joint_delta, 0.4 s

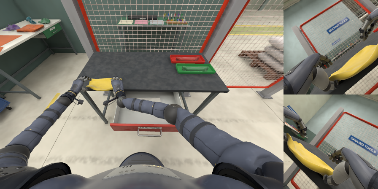R joints 52 -10 -88 54 -45 -47 107, 646 212 891, 71 28 -65, 60 24 76, 53, tips 15 13 124, 21 81 126, 4 81 125, -13 81 122, -27 82 111. L joints 17 50 -24 71 -2 18 54, 653 417 892, 74 -20 -64, -62 17 -76, 53, tips 15 -13 124, 21 -81 126, 4 -80 126, -13 -81 122, -27 -83 109. Torso joints 726. Base. Head 0 52. Camera 125 0 1431, 62 0 -79, 0 -100 0

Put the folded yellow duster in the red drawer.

R494504499506498497500486t500506500i500491500m500492500r500492500l499508498 L494501501501501501499486t500494500i500509500m500510500r500509500l500507500 B500500500
